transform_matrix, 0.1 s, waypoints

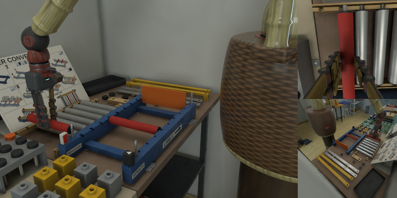R 575 530 85, 1 1 -100, 40 -92 0, 29. Base. Camera -318 766 487, 74 -56 -36, -61 -79 -2
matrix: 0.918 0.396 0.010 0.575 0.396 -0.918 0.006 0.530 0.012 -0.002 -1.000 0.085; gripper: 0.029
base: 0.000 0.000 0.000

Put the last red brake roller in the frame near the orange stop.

matrix: 0.922 0.386 -0.003 0.534 0.386 -0.922 -0.006 0.392 -0.005 0.004 -1.000 0.119; gripper: 0.000
